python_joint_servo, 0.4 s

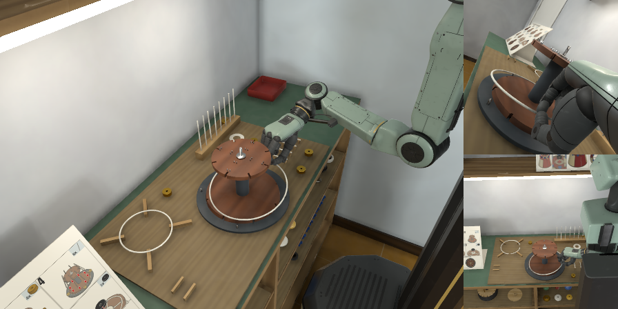R joints 19 -8 105 64 -93 -77, 435 103 72, 8 45 -89, 38 81 45, 0, tips 22 47 129, 26 60 130, 8 53 81, -14 50 72. Torso joints 759. Base. Camera 105 840 779, 42 -65 -63, -86 -51 -5
arm.servo_j([0.337, -0.135, 1.826, 1.117, -1.624, -1.344])
arm.gripper.move(0.000)
arm.move_thumb(0.022, 0.047, 0.129)
arm.move_index(0.026, 0.060, 0.130)
arm.move_middle(0.008, 0.053, 0.081)
arm.move_ring(-0.014, 0.050, 0.072)
torso.move(0.759)
base.move(0.000, 0.000, 0.000)

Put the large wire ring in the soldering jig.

arm.servo_j([0.310, -0.023, 1.676, 1.132, -1.677, -1.406])
arm.move_thumb(0.022, 0.051, 0.126)
arm.move_index(0.026, 0.057, 0.129)
arm.move_ring(-0.014, 0.050, 0.071)
